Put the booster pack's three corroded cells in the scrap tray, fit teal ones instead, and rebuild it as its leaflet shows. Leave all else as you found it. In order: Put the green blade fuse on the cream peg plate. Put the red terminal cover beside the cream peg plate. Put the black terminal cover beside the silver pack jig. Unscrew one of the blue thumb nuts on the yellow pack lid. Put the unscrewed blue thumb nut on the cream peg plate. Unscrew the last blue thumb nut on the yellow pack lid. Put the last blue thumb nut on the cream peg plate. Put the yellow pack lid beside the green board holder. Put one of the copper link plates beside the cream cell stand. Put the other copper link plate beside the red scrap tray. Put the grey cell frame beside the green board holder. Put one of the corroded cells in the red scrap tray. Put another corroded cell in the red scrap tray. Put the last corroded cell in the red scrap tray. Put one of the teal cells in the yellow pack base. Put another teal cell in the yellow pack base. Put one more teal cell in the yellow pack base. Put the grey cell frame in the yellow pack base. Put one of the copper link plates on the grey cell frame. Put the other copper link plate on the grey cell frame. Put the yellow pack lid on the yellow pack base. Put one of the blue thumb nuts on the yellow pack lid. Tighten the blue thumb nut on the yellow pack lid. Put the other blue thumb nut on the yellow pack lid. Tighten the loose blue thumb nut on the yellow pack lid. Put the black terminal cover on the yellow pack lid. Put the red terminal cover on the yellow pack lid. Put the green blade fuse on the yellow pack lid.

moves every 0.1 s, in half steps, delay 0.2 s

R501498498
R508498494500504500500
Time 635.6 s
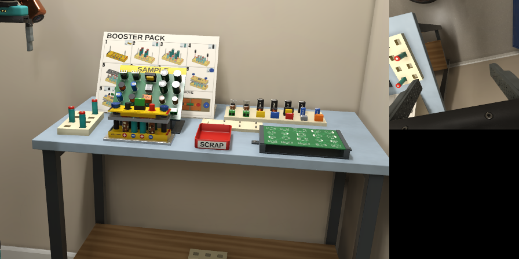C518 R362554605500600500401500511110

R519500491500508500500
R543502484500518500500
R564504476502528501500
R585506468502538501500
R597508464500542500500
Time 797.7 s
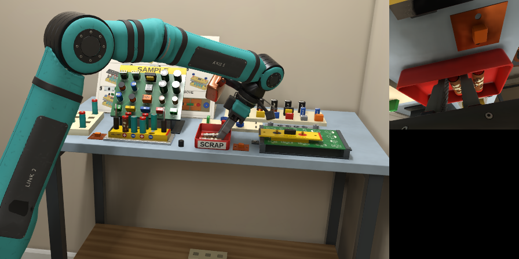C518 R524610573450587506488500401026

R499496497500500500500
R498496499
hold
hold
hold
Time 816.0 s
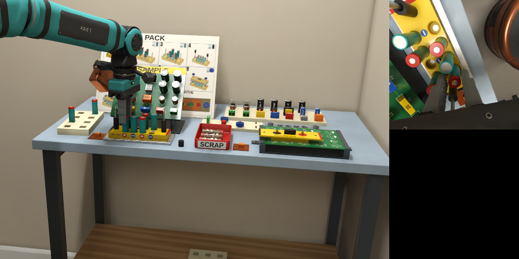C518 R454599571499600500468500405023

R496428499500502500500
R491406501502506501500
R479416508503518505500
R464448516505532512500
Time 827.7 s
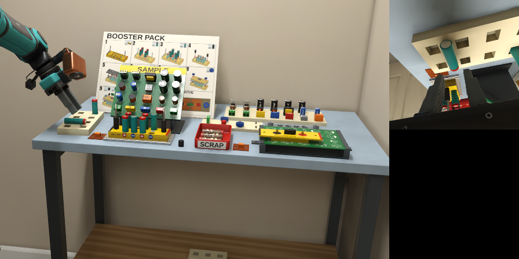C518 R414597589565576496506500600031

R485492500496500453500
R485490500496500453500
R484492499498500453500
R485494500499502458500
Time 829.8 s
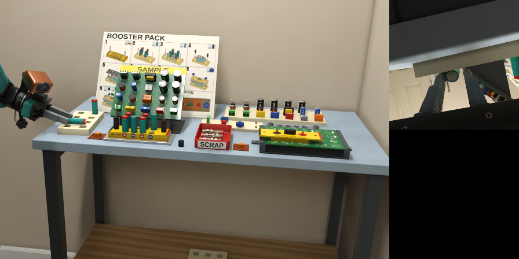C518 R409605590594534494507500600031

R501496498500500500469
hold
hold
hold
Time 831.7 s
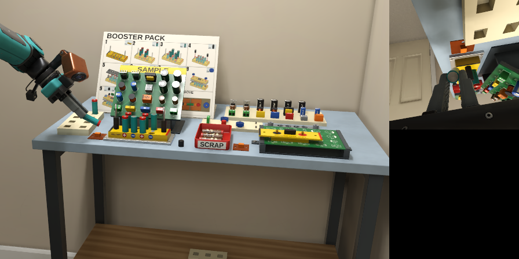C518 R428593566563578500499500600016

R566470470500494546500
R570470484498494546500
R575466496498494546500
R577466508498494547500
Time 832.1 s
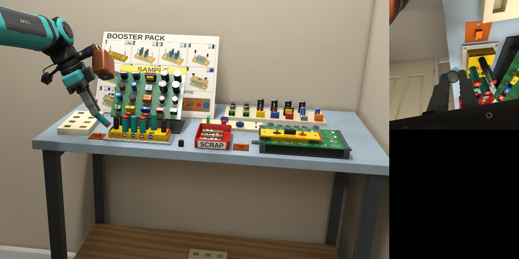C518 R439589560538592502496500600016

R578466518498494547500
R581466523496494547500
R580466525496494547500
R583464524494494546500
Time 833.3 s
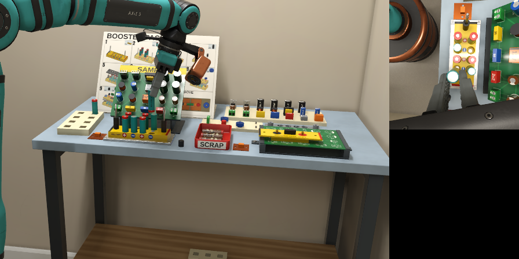C518 R474579569466594495486500599016

hold
R498512499
R498528499
R496552499
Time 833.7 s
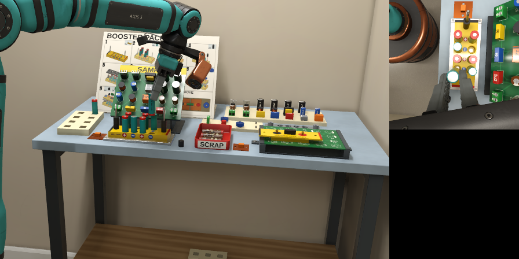C518 R474580569466594495486500599016

R496566499
R498566499
R498558499
R499544497
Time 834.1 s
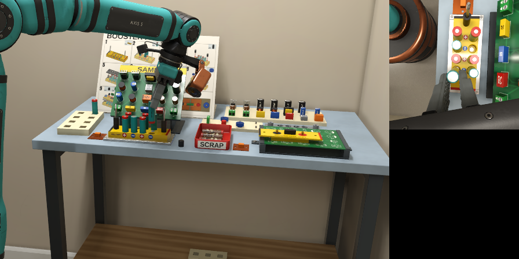C518 R474590569466594495486500599016

R497536497
R499522497
hold
hold
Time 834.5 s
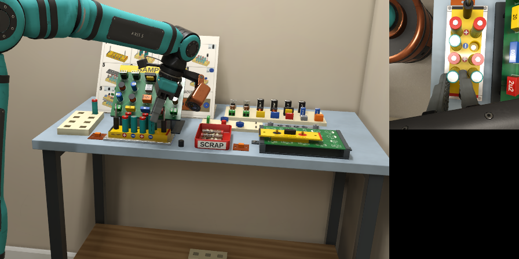C518 R474598569466594495486500599016

hold
R498500499500500500510
R498500499500500500507
hold
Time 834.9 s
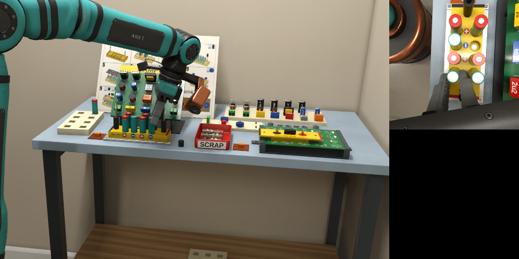C518 R474598569466594495486500599017

hold
hold
hold
R499488497
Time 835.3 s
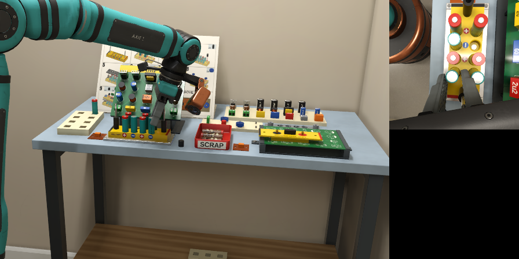C518 R474599569466594495486500599023

R499474497
R496450499501500498500
R491424503501500496500
R471416514502502488500
R442430532503504476500
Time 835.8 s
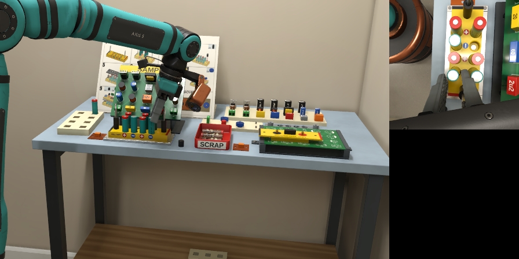C518 R474594569466594495486500599023

R414456548504506466500
R397476560505506458500
R394488563506506456500
R394490563506506456500
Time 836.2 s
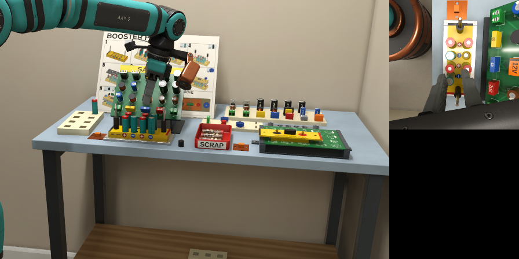C518 R462583576483599498489501599023

R394490563505506458503
R392488563505506458500
R395490566504506455500
R401488567504506455500
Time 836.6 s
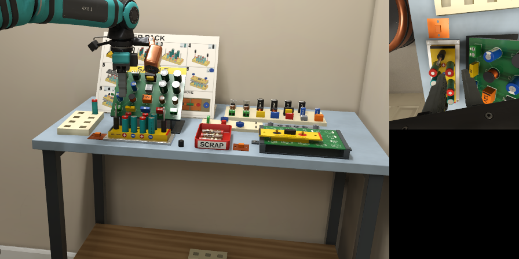C518 R444582587510600500493501600026

R412488579504506455500
R429486591503506457500
R446490605503506457500
R461496609501504458500
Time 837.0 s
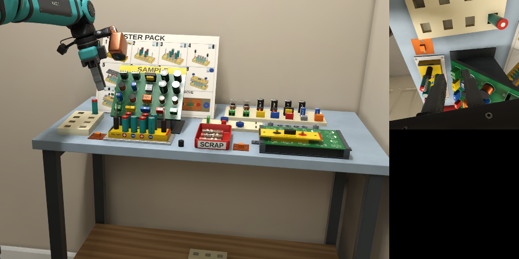C518 R430580598533594501496500600026

R474518597501504465500
R485548567501502477500
R494564532502502488500
R500560508
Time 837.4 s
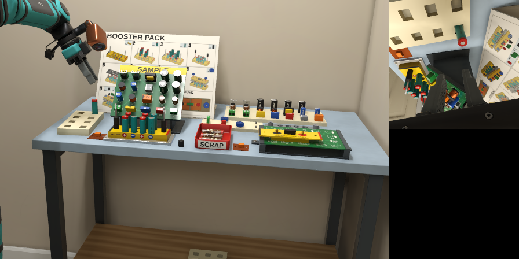C518 R423581616555584500499501600026

R500540500
R501522498
hold
hold
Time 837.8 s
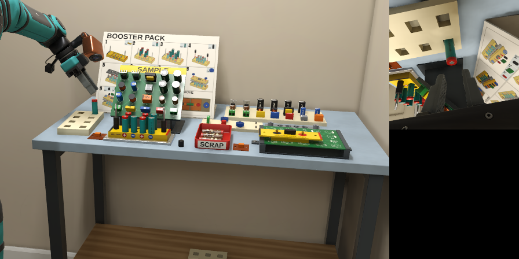C518 R422591619558582500500500600026

hold
R500506500
R498514499
R498524499
R499528497
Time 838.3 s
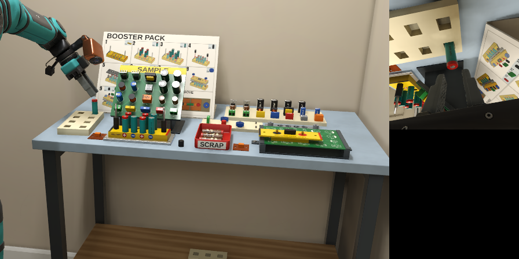C518 R422592619557582500500500600026

R501530498
R501526498
R501516498
hold
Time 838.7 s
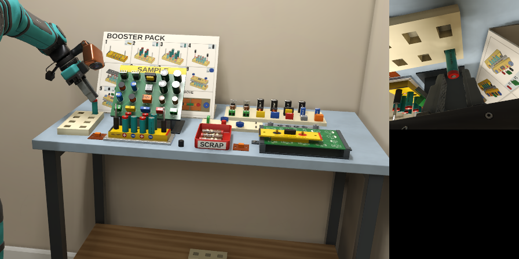C518 R422597619557582500500500600026

hold
hold
R501498498500500500497
hold
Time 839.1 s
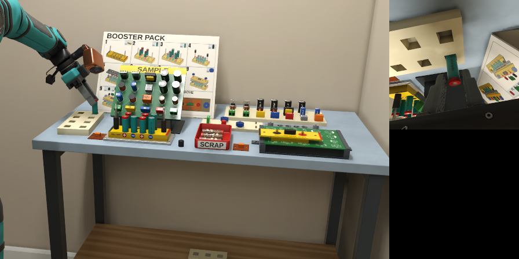C518 R422599619557582500500500600026

R501496498500500500497
hold
R501496498500500500497
hold
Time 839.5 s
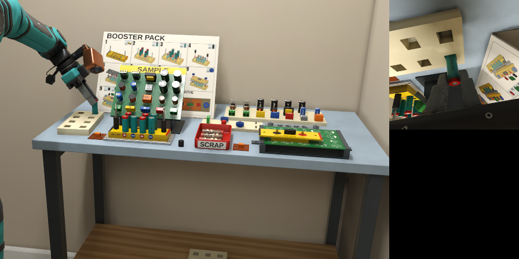C518 R422598619557582500500500600020

R501498498500500500497
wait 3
R499484497
R499468497
R499438497
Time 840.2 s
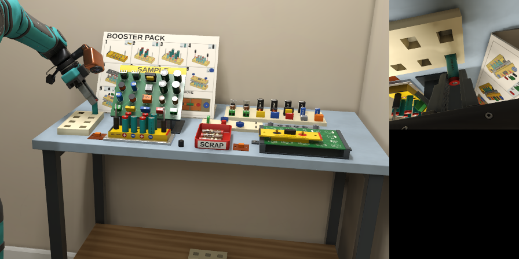C518 R422598619557582500500500600017

R497422491501500503500
R489432469500502515500
R480458443500502527500
R472492422501504538500
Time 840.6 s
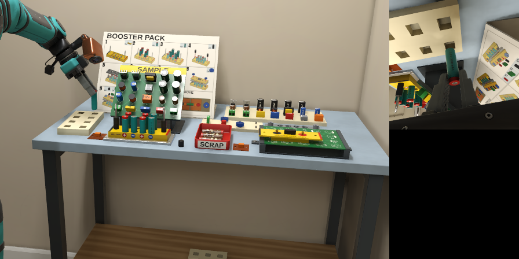C518 R422587618556583500500500600017

R468512415501504542500
R466522414501506544500
R466526416501506544500
R469524419501506542500
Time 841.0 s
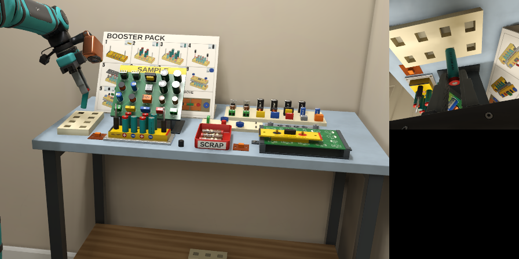C518 R416589602532595499503500600017

R471522426503504539500
R479520445502502528500
R486520464501502517500
R493514483
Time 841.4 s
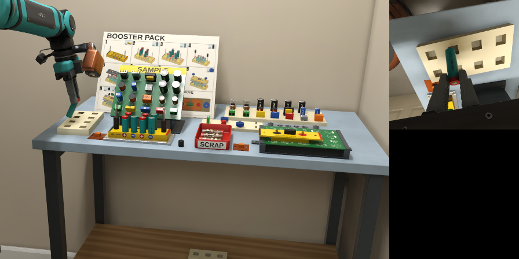C518 R411593591511599500505499600017

hold
R499500497499500502500
hold
hold
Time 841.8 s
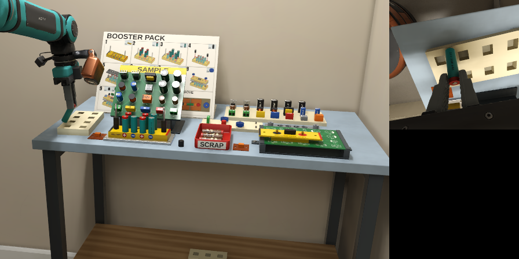C518 R411595590509600500506500600017

R501502498
R503504497
R510508495
R518510495
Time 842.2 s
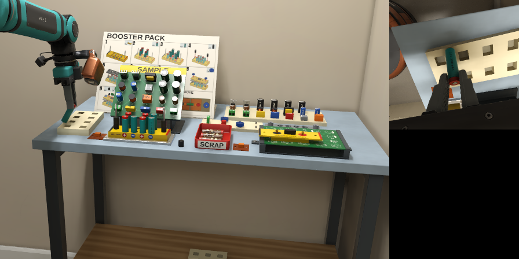C518 R411595590509600499505500600017

R522512496
R524516497
R522518496
R518520497501498498496
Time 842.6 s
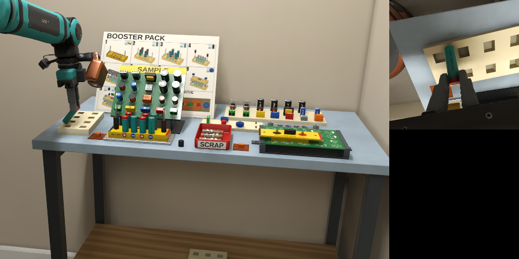C518 R414597589508600500506500600017

R516522497501498498508
R513524498
R511528497
R507526498
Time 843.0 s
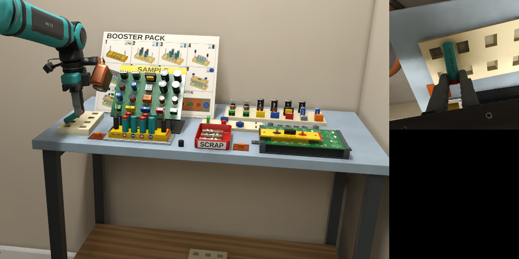C518 R417601589509600500505500600018

R505528497
R503526499
R501518498
R499508497500500500510
